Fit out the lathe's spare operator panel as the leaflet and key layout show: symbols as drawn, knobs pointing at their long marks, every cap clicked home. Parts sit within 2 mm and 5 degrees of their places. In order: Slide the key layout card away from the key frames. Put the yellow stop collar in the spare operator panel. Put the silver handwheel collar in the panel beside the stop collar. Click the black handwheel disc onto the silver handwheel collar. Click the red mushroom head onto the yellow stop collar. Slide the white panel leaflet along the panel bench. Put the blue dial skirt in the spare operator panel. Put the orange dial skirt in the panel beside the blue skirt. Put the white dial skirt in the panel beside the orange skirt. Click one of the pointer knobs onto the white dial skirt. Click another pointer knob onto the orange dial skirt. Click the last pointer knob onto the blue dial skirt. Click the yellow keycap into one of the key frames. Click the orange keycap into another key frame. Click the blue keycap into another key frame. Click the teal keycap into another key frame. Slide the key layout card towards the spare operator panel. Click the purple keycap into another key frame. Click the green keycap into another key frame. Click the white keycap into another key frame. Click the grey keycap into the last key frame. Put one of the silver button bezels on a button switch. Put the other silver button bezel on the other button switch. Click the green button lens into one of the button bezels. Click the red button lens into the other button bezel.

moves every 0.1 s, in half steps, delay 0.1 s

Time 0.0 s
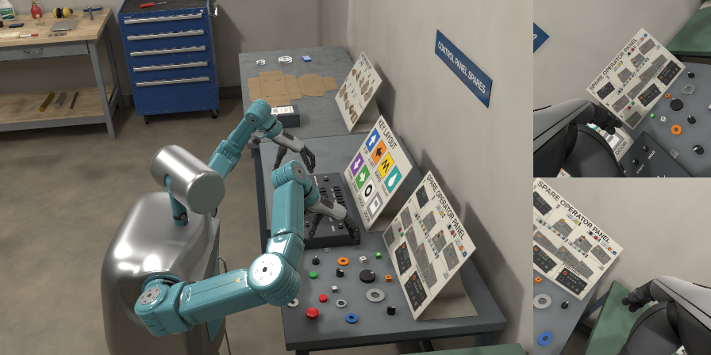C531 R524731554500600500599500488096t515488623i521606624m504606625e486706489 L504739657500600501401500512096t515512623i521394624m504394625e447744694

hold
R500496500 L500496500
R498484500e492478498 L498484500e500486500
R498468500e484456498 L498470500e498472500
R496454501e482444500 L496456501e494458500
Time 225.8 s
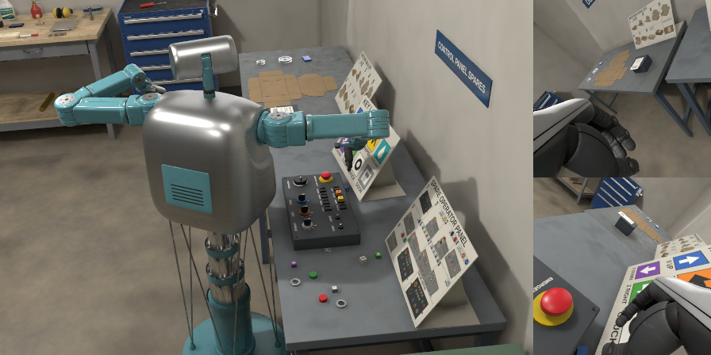C531 R562792745493600497495503600014t515526624i515567625m506544575e570705662 L376741791499600500456500410008t515465625i524442625m506441626e312702721

R506518501500474510500
R504520501500476510500
R504526499501474511500
R502528499501474511500
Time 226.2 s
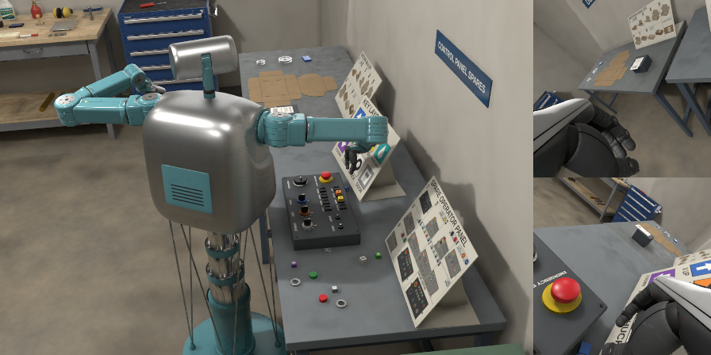C531 R564796745487599495477502597014t515526624i515567625m506544575e570711664 L376741790499600500456500410008t515465625i524442625m506441626e312702721

R500518500500482506500
hold
R500500500
hold
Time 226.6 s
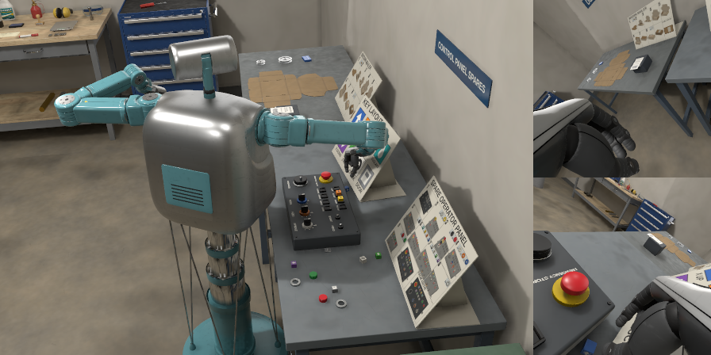C531 R564799745484598494467500594014t515526624i515567625m506544575e568716666 L376741791499600500456500410008t515465625i524442625m506441626e312702721

hold
R496520499502504500500
R492540498502506500500
R491548496
R492546498
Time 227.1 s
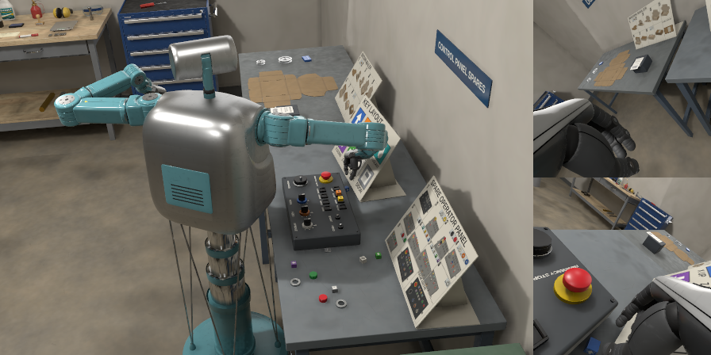C531 R563803745483598495469500595014t515526624i515567625m506544575e568719667 L376741790499600500456500410008t515465625i524442625m506441626e312702721

R492544498
R494540499e492520515
R494534499
R496526499500500500500
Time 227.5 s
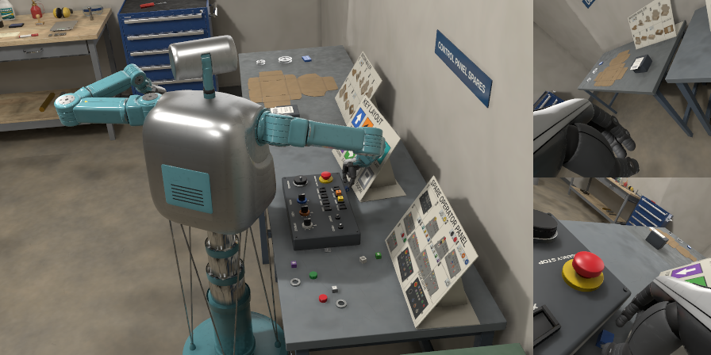C531 R561812745483598495469500595014t515526624i515567625m506544575e566724669 L376741791499600500456500410008t515465625i524442625m506441626e312702721

R496518499
R498512500
hold
hold
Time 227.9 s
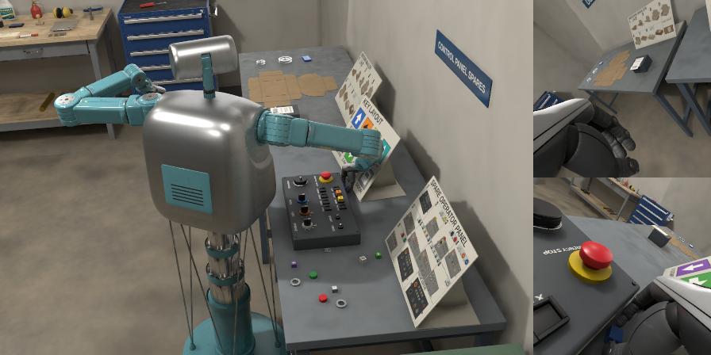C531 R561817745483598495469500595014t515526624i515567625m506544575e565726670 L376741790499600500456500410008t515465625i524442625m506441626e312702721

hold
R500500500t500502500i500498500
Rt500505500i500496500
Ri500496500
Rt500504500i500495500
Rt500504500i500495500
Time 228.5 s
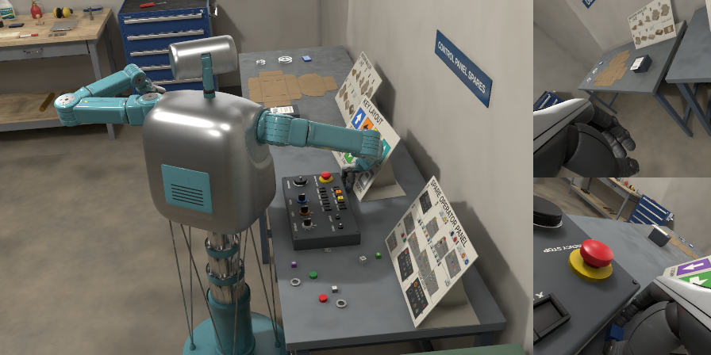C531 R561817744483598495469500595009t515530624i515564625m506544575e565727670 L376741791499600500456500410008t515465625i524442625m506441626e312702721

Ri500495500
Rt500499500i500499500
Rt500503499i501496499m500500499
Rt500508497i501493497m500500497
